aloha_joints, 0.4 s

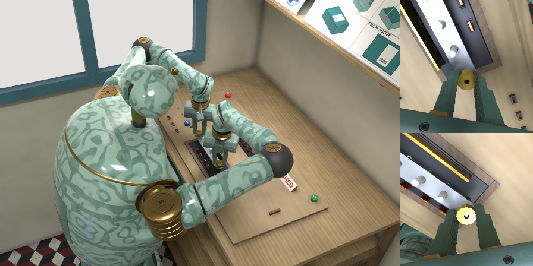R joints 117 4 -100 102 -108 94 -163, 416 50 72, -1 0 -100, 77 -63 -1, 23. L joints 116 57 -101 130 125 -102 156, 418 224 73, 0 -1 -100, -79 61 0, 22. Torso joints 198. Base. Camera -89 -834 1080, 33 68 -65, 91 -41 2
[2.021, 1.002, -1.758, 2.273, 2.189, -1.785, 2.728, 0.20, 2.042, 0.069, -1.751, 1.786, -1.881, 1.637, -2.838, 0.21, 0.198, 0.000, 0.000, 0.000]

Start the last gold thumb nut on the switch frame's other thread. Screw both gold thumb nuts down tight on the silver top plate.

[2.007, 1.005, -1.760, 2.273, 2.170, -1.777, 2.722, 0.00, 2.042, 0.068, -1.750, 1.784, -1.880, 1.638, -2.839, 0.00, 0.198, 0.000, 0.000, 0.000]
